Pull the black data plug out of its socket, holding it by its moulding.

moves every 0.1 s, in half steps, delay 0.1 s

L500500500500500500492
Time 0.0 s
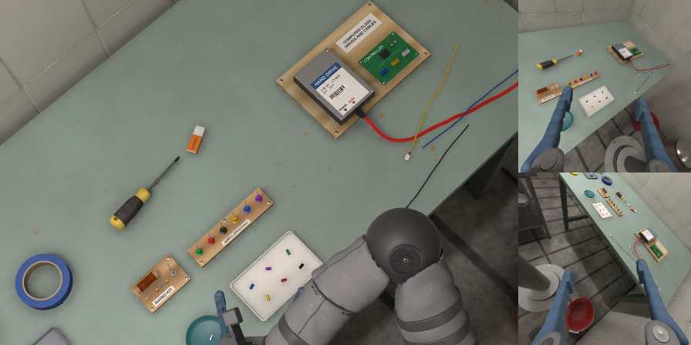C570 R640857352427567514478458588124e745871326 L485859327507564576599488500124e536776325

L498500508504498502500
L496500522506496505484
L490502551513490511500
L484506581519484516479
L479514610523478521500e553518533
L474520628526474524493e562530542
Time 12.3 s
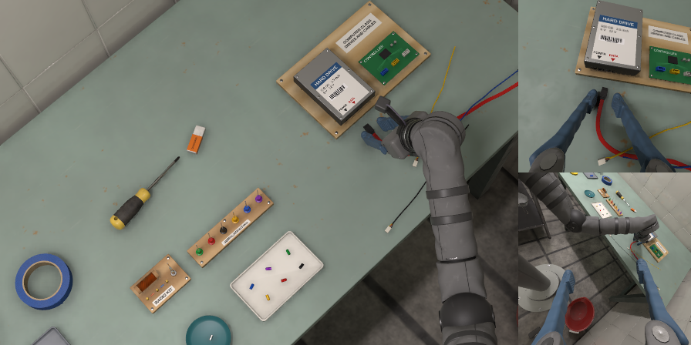C570 R640857352427567514478458588124e745871326 L542927429462583541574500568031e577894322

L501494498501500503500
L501476494504500504500
L502452483509500509540e505520480
L502418465517500515540e492538462
L504396446523500521540e488550447
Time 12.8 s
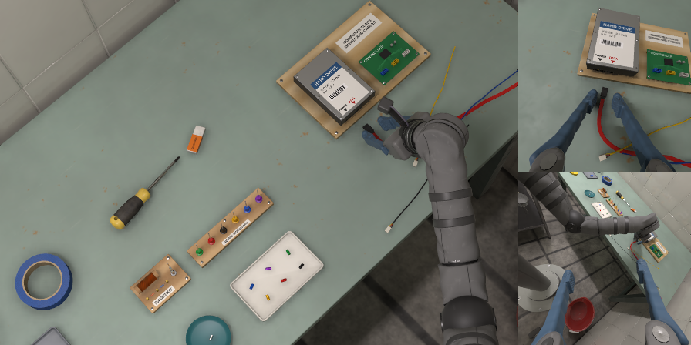C570 R640857352427567514478458588124e745871326 L542923428460581544574500568031e577895321

L508384426526500524540e495558433
L513388415526500524540
L511406419522500522540
L509428433518500518540
L504458455512500513540
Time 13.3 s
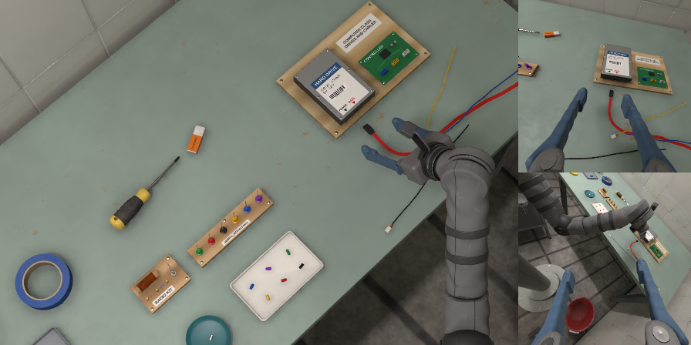C570 R640857352427567514478458588124e745871326 L544902414450566556574499567071e577905309

L503478477505498507540
L500492491501498503540
hold
L500500500500500500500
hold
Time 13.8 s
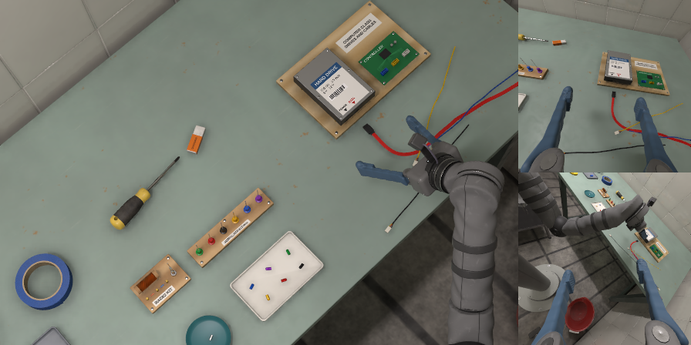C570 R640857352427567514478458588124e745871326 L544898410447562558574500568124e579907305

L500500500
hold
hold
hold
hold
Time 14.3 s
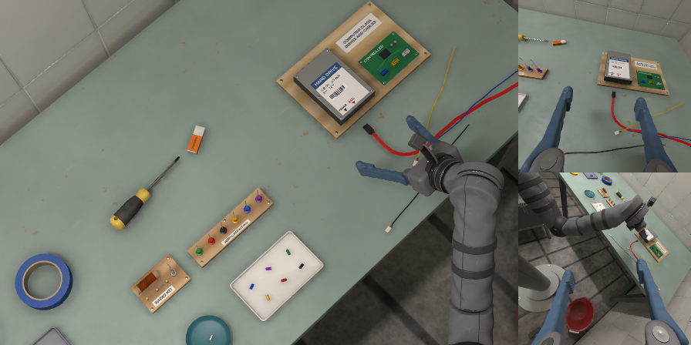C570 R640857352427567514478458588124e745871326 L544898410447562558574500567124e579908305

hold
hold
hold
hold
hold
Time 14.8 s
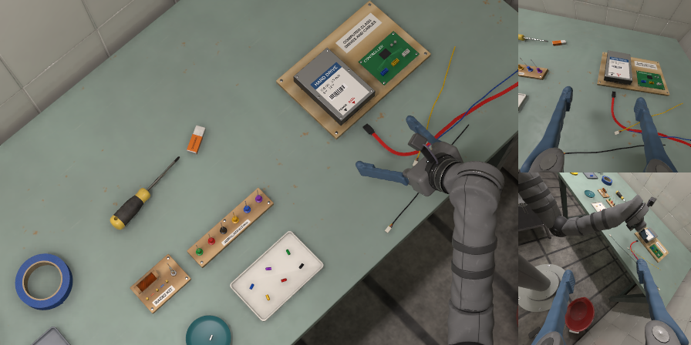C570 R640857352427567514478458588124e745871326 L544898410447562558574500567124e579908305

done
